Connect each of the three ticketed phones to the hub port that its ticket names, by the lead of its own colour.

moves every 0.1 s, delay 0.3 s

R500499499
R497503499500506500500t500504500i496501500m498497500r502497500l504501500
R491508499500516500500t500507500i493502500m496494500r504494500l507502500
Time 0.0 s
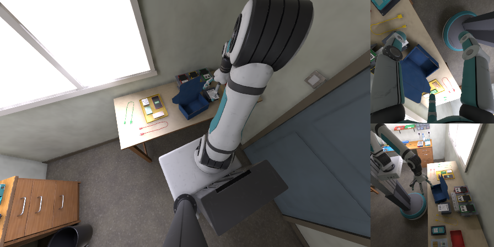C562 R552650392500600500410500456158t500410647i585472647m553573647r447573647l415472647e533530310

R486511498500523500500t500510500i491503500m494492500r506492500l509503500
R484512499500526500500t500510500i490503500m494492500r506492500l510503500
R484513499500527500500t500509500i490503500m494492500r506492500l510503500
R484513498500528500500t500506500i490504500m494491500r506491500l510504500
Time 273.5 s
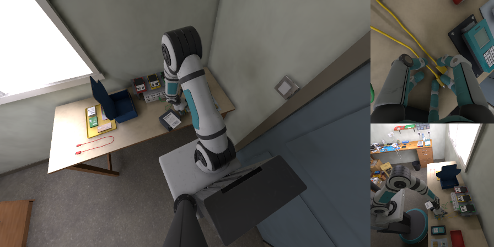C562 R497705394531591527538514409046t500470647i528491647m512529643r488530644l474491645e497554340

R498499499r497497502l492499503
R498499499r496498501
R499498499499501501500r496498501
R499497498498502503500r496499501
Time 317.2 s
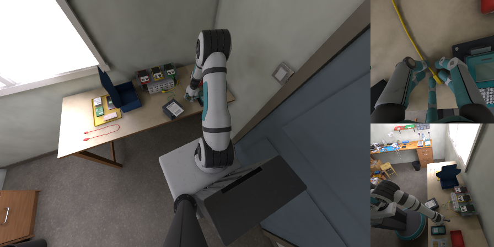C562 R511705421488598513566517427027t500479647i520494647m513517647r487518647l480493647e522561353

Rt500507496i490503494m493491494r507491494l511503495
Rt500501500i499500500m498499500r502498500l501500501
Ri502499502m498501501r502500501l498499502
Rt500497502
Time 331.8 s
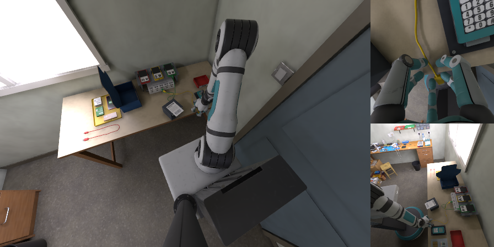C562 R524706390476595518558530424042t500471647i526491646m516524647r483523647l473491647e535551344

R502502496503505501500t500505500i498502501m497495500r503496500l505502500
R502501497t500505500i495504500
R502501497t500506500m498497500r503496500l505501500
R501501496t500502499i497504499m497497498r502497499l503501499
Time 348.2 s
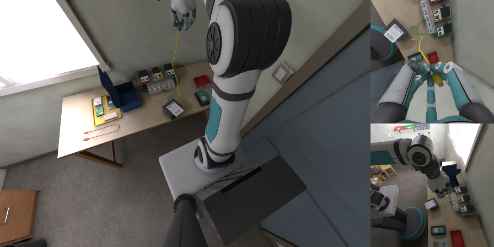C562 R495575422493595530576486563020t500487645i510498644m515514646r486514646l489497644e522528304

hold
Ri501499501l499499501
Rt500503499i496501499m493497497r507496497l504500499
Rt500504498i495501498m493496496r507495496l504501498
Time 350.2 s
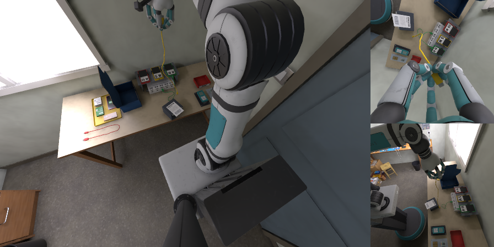C562 R471567406487594530500469595020t500487646i510497644m515514646r486514646l489497645e522526295

R481499483502478495500
R482500483502478495500
R482500483503478495500i500499500m495500499r505499499l500499500
R482500483503478496500t500504498i495500498m493496497r507495497l504501498
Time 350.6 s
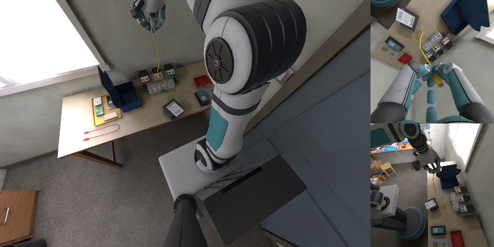C562 R462567399485595528466468588019t500487645i510498644m515514645r486514645l490497644e521526294

R482500482503478496500
R482501482504477496500t500503498i497500498m493497497r507497497
R482502483504477496500t500499500i502499501m496502499r504501499l498499501
R482503483504477496500
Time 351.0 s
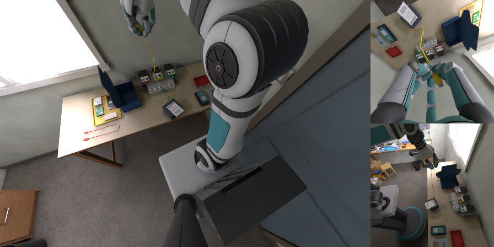C562 R454567392483595526436469571018t500488645i509498643m515514645r486513645l490497644e521526292

R481504483503477496500
R481505483503477497500i500499500m495500499l500499500
R480507483503477497500t500504498i496501498m493496497r507496497l505501498
R480509483502477496500
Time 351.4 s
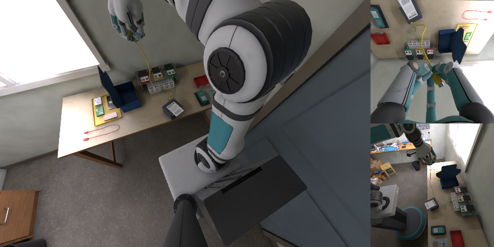C562 R446568385480595526417470547020t500487645i510498644m515514645r486513646l489497644e521526291

R480511483502477495500t500503498i497500498r507497497l503501498
R479513484502477494500t500499501i502498501m496501500r504501499l498499501
R479515484501477494500
R481517485500479494500
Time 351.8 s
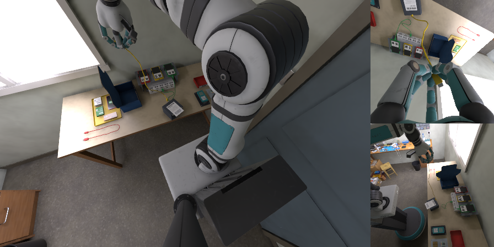C562 R436572378478595523404474514018t500488644i509498643m515514645r486513645l491498644e520526291

R484518487500482495500i500499501m495500499r505500499l500499500
R486519489500486495500t500504498i495501498m493496497r507496497l504501498
R488521491499490496500m493496496
R490523493498494496500t500503498i497501498m493497497r507497497
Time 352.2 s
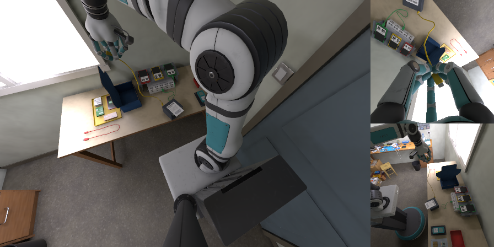C562 R426580370480597516404484478020t500487646i511497644m515515646r486514646l489497644e515527294

R491524495497498496500t500499500i502498501m496501499r504501499l498499501
R488524495496502496500i502498501
R484524494496505497500
R479525493497508498500r505500499l500499500
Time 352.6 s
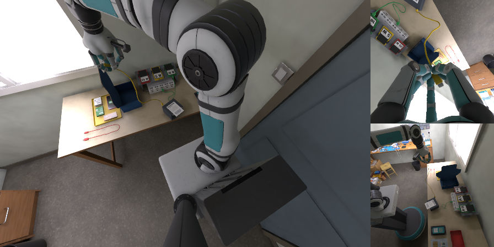C562 R421588367484598513407490465018t500488645i508498643m515513645r486513645l490498644e511528296

R476524494497512499500t500504498i496501498m493496497r507496497l505501498
R477523496497516500500
R481521498497520500500t500503498i497500498m493497497r507497497l503500498
R485517501497523500500t500499500i502498501m496501499r504501499l498499500
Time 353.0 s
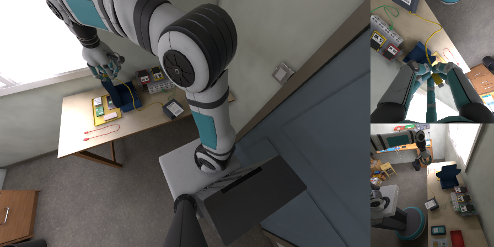C562 R412601364491599508404493474020t500487645i510497644m515515646r486514646l489497644e500532302

R487514503497525500500
R490513504497525500500l498499501
R492512504498525500500i500499500m495500499l500499500
R493511505498525500500t500504499i496501498m493496497r507496497l504501498
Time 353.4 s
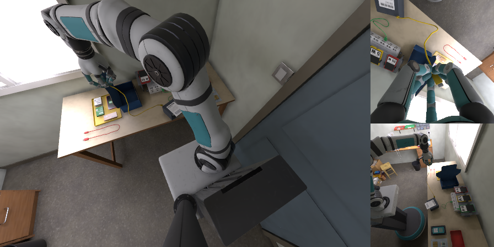C562 R404609364493600506400493506019t500487645i509498643m515514645r486513645l490497644e492536306

R495510505498522501500
R498505503499512501500t500503499r507497497l503501499
Rt500499500i502498501m496501499r504501499l498499501
R502498499
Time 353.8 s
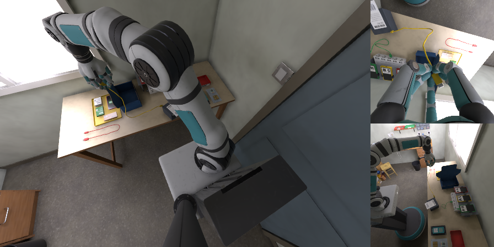C562 R400615366496600504409495542019t500488645i509498643m515514645r486513645l490497643e487540309

hold
Ri500499500r505500499l500499500
Rt500504498i495501498m493496497r507496497l505501498
R502499500
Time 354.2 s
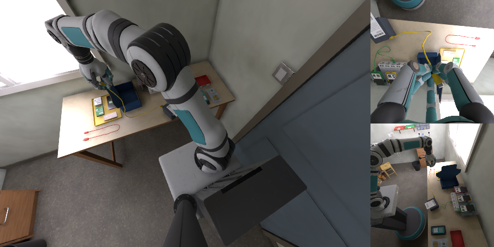C562 R399616367496600504412494547020t500487645i510497644m515515645r486513645l489497644e487540309

Rt500503499i497501499r507497498l503501499
Rt500499500i502498501m496501499r504501499l498499501
Ri502498501
Rt500499500r504501499
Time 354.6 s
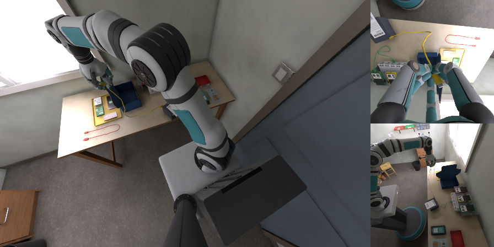C562 R399616367495600504412494547018t500488644i508498643m515513645r486512645l491498643e487540309

Rt500501500i500499500m495500499r505500499l500499500
R501502502500507500500t500504499i496501498m493496497r507496497l504501498
R499507505499517500500t500504498
R498511507499523500500i496501498m493496497l504501498
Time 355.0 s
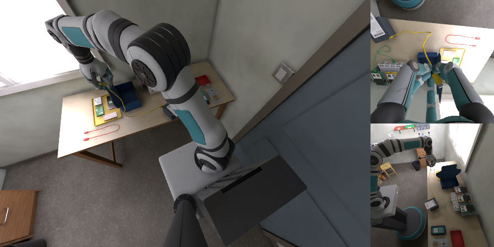C562 R399616367495600504412494547020t500486645i510497644m515515645r486513645l489497644e487540309

R498513508499525500500t500499500i502498501m496501500r504501499l498499501
R500512508499525500500i502498501l498499501
R502513509499525500500
R503512510499525500500
